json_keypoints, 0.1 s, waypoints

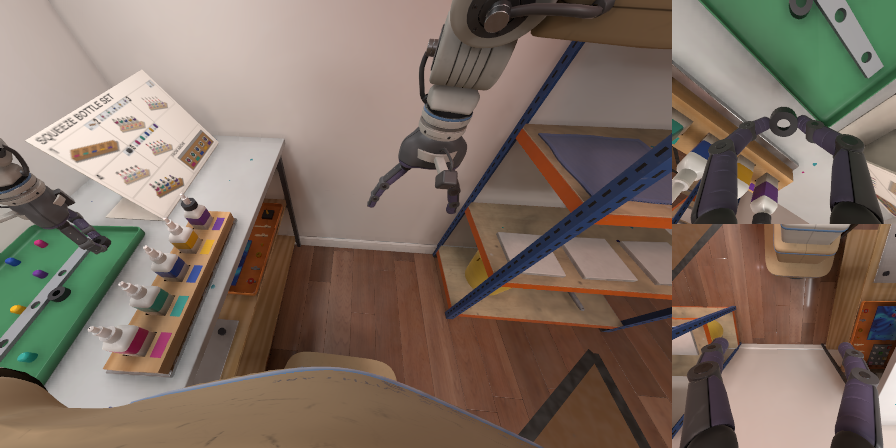R 397 -100 1067, 0 0 -100, 0 100 0, 126, tips 0 -74 146, 0 74 147. L 314 574 955, 0 1 -100, 61 79 1, 27, tips 0 22 146, 0 -22 146. Base. Camera 96 10 1376, 61 7 -79, 11 -99 0
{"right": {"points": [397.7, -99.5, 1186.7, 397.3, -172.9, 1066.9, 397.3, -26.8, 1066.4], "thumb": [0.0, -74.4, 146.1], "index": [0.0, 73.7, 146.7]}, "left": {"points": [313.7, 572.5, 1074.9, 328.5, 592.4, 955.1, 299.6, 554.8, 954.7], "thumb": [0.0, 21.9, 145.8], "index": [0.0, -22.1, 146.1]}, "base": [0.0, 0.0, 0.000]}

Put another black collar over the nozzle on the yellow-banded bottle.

{"right": {"points": [397.1, -99.8, 1186.9, 397.0, -173.0, 1067.1, 397.0, -26.9, 1066.8], "index": [0.0, 73.6, 146.8]}, "left": {"points": [329.8, 525.5, 1105.1, 333.8, 540.8, 985.1, 324.3, 509.4, 985.2], "thumb": [0.0, 9.1, 141.7], "index": [0.0, -2.8, 139.1]}, "base": [-0.3, 0.2, -0.001]}
